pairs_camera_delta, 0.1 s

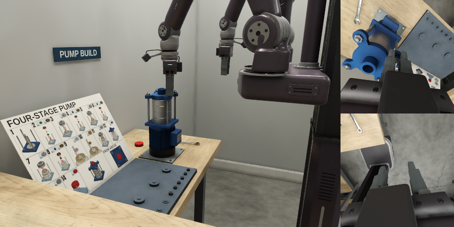R 265 -200 1293, -1 97 26, 37 -24 90, 44. L -2 -81 1019, 1 97 25, 3 25 -97, 12. Base. Camera 1180, 0 -97 -26

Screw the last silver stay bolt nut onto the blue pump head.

R: position x=+0 y=+0 z=+0 rotation rx=+0.0 ry=+0.0 rz=+0.0 | L: position x=-2 y=+2 z=-4 rotation rx=+0.4 ry=+23.7 rz=+6.2 grip=-4
